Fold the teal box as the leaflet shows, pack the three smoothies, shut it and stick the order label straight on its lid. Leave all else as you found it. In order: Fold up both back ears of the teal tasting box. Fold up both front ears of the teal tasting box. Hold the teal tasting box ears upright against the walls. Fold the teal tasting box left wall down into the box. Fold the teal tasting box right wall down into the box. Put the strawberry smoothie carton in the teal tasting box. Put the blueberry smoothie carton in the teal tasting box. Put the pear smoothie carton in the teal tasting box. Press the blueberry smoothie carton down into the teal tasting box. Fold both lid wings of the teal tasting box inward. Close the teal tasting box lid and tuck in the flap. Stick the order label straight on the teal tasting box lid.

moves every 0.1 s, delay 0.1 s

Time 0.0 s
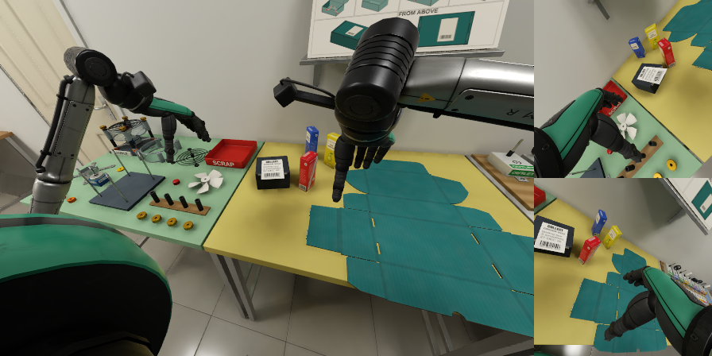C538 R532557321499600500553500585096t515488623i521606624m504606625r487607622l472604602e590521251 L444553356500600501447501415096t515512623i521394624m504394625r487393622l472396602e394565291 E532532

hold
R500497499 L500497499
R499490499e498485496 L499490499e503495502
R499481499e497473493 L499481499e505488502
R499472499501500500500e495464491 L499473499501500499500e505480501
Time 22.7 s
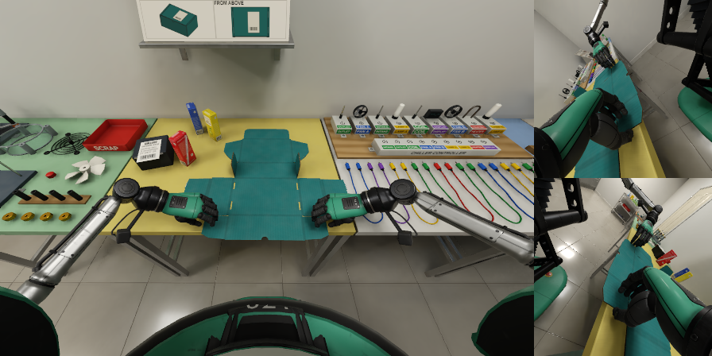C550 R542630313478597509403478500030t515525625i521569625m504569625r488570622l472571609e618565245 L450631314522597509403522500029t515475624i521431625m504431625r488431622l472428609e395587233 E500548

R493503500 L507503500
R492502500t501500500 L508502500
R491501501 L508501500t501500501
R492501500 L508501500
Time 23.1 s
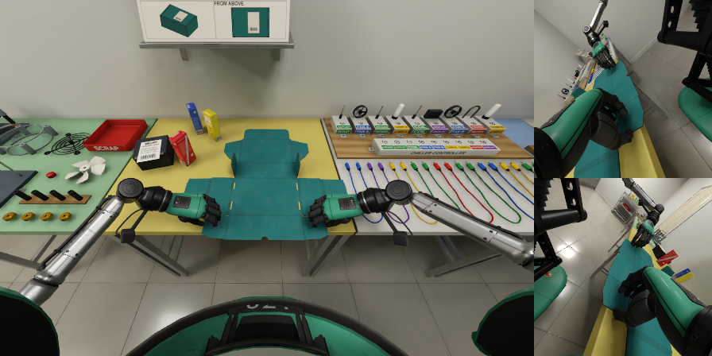C550 R540630313478597509402478500030t514524624i521569625m504569625r488570622l472571609e618566245 L452631314522597509402522500029t514476624i521431625m504431625r488431622l472428609e395588234 E500548

R493501500 L507502499t501498501
hold
R497501500t502507499 L503502500t502494500
Rt502508499 Lt502492499
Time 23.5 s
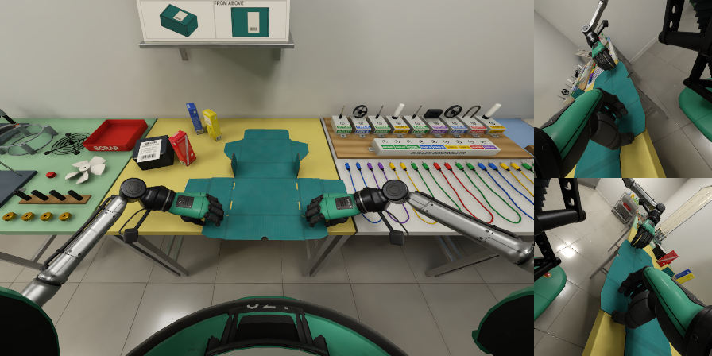C550 R538629314479597509402479500036t514519625i521569625m504569625r488570622l472571609e617567246 L454630314521597510402522500034t514481625i521431625m504431625r488431622l472428609e396588234 E500548

Rt502510499 L502502500
Rt502511499 Lt502490498
Rt502512499 Lt502489498
Rt502513498
Rt502514498 Lt503488498
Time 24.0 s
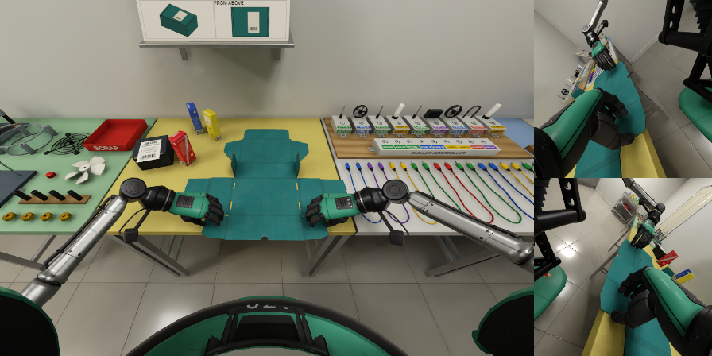C550 R538629313479597509402479500035t515519625i521569625m504569625r488570622l472571609e617567246 L454630314521597509402521500034t514480625i521431625m504431625r488431622l472428609e396588234 E500548

R499500499t502515497 L501499500t503487498
R500497500t502516497 L500496500t503486497
R499489500500500502500 L501489500499500498500t503486497
R497482500500500503500t501515497 L503482499500500497500t502485497
R494478499500500504500t500515497 L507478499500500497500
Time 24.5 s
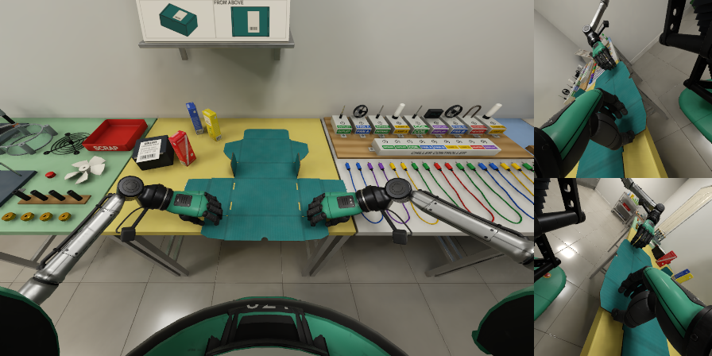C550 R539627313478597509402478500032t516522625i521569625m504569625r488570622l472571609e618566245 L454628314522597509403522500032t516478625i521431625m504431625r488431622l472428609e395588234 E500548

R491478500t500515497 L510478499500501497500t501485497
R488479500500500503500t501515497 L512480499500501496500
R486481501500500504500t501515497 L514482499t501485497
R484485500 L515486499499500496500t501485497
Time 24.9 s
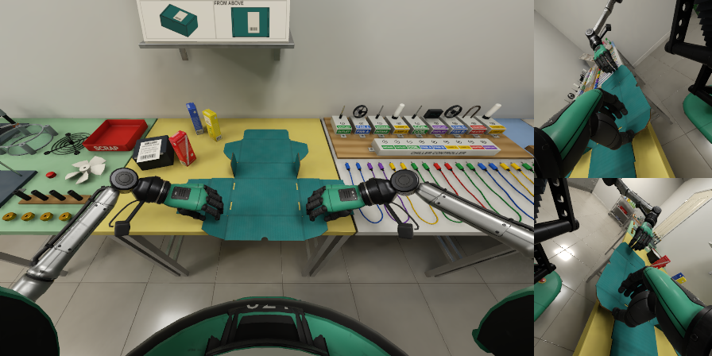C550 R536618313475596509403475500030t515524625i521569625m504569625r488570622l472571609e619563246 L457619314526596510403526500030t516477625i521431625m504431625r488431622l472428609e394587235 E500548

R486488500499499504500 L514488500499500496500
R497493500499500504500t500512497 L502493500499500496500t501487497
R511499501500500504500t501509497 L489499500500500496500
R524509500500500504500t500501499 L476509500500500496500t500499500
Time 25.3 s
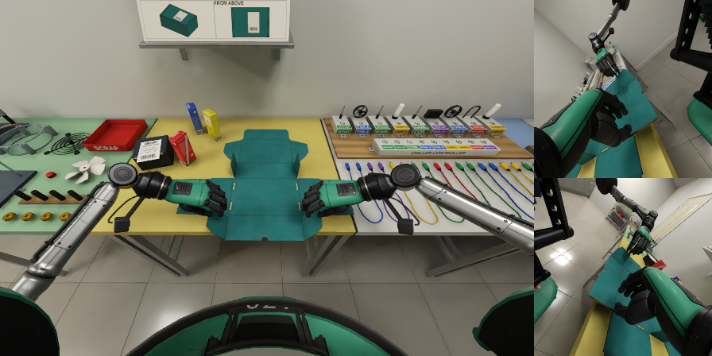C550 R533614313472596508404471500020t515534623i521569625m504569625r488570622l472571609e619563246 L460615314529595509404529500020t516466623i521431625m504431625r488431622l472428609e395587236 E500548

R529519499t499491502 L471518500500500497500t499509502
R525532499500500503500t499488503 L476531500500500498500t499512502
R515538500 L486538501500500498500t499509502
R499528500500500502500t500495501 L501529501t500505501
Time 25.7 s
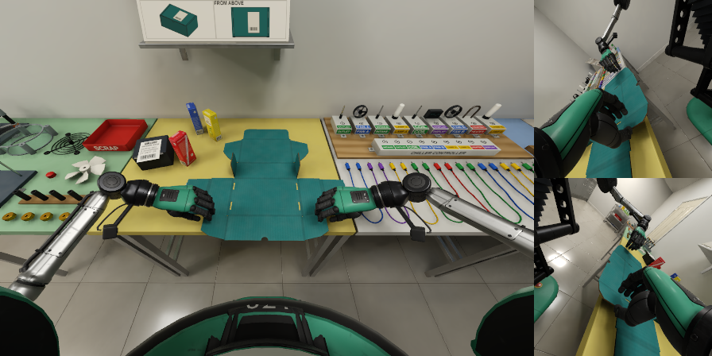C550 R543623313467594509406467500026t515528624i521569625m504569625r488570622l472571609e620562243 L450624314533594509406533500026t515472624i521431625m504431625r488431622l472428609e394587233 E500548

R487511501500500500500 L513511501
R476490501500500498500 L523490500500500502500
R470477500500500497500 L529478499500500503500
R466471500e499498514 L532472499
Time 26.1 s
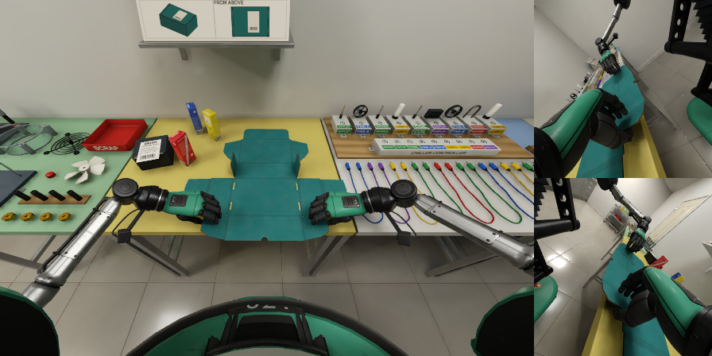C550 R537625313467594508406467500029t515525624i521569625m504569625r488570622l472571609e617568243 L455626314533594509406533500029t515475624i521431625m504431625r488431622l472428609e397589233 E500548

R465474500m500499500r500499500 L534474500t500499500r500502500l500502500
R462484501500500502500 L538484500500500498500m500501500r500501500l500501500
R459495500500500505500i500498500m500498500r500498500l500498500 L541495500500500495500t500499500i500501500m500502500r500501500l500502500
R461509500500500508500t501506499m500499500r500494500l500494500 L539509499500500492500t500494499m500501500r500504500l501505500
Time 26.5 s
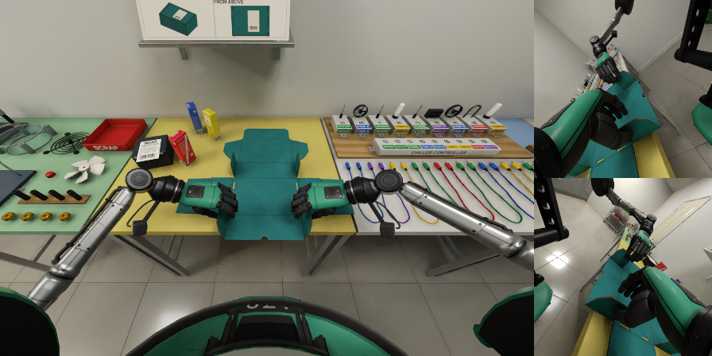C550 R523617313467594508406467500031t515523625i521569625m504568625r488569622l472571609e616569248 L470618314533594509406533500030t515477625i521431625m504431625r488432622l472429609e399590237 E500548

R466518500501500510500t501509498i500496499 L534517499500500490500t501491498i500503499m500501499
R476523499500500509500 L525522499500500490500l500503500
R485522499500500507500t500507499i500497500m500499500r500503500l500503500 L515521500500500493500t501493499i500503500m500501500r500498500l500497500
R492516499500500504500t500505499i500498499m500498499 L507516500500500496500t500495499i500502500m500501500l500497500
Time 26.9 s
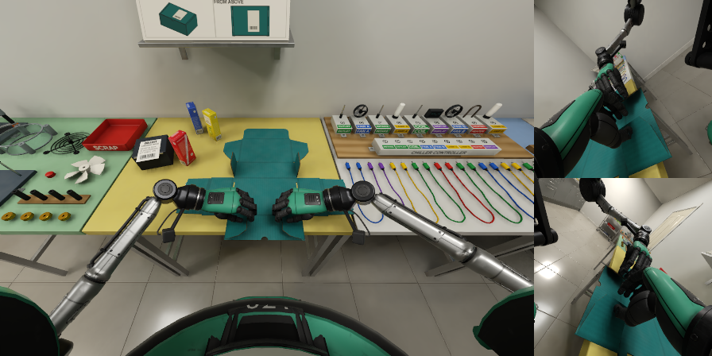C550 R510623313456590508410456500021t516531623i521565625m504567625r488563622l472566609e608579250 L482624314544589508410544500021t516469623i521434624m504433624r488436622l472434609e407596237 E500548

R496510499t500504499i500497499m500498499 L503510500501500498500t500495499i500503500m500502500
R499504500501500501500t500493502i500503501m500500501 L501505500t499507502i500498501m500500501
Rt499490503m500501501 L500502500500500499500t499510503
Rt499488503 Lt499512503
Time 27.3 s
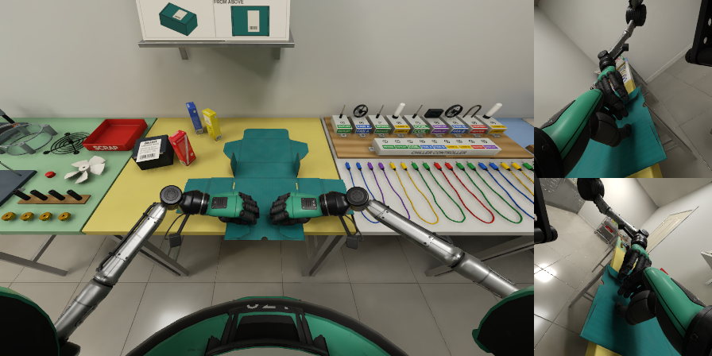C550 R509627313453588509412453500017t516534623i521565625m504566625r488567622l472569609e605582249 L484628314547588509412547500017t516466623i521435625m504434625r488433622l473431609e409597236 E500548

Rt499488503 L499501500t499512502
R501496501t499487502 L498498500501499501500t499512502
R502488501499500498500t499486502i500501500m500501500 L497493500503498503500t499513502
R504474503500501496500t500488501 L493486500507496506500
